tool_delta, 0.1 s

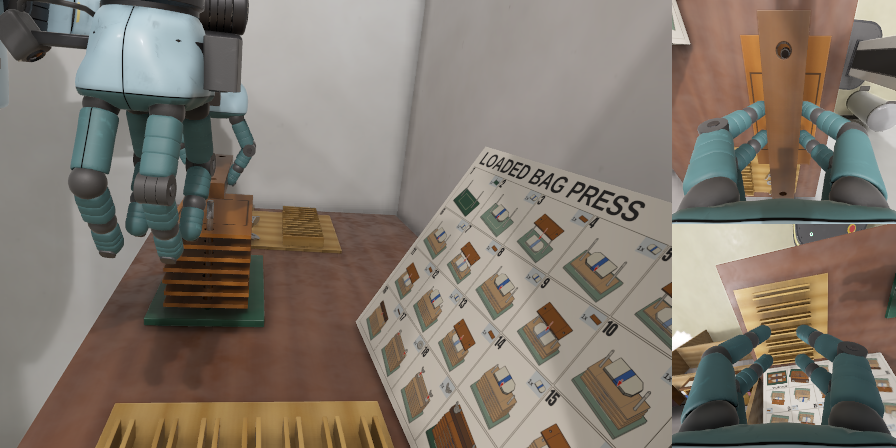R -112 103 314, 0 100 0, 1 0 100, 25, tips 19 -21 130, 19 21 131, -19 21 131, -19 -21 131. L -160 139 704, 0 100 0, -99 0 -15, 29, tips 19 22 131, 19 -23 131, -19 -23 131, -19 22 131. Base. Camera 333, 3 27 96, 100 -10 0

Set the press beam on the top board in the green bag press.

R500500500500500500501i500500500m500500500r500500500 L498501503502499501486t500481493i500529486m500528487r500472487 B500500500
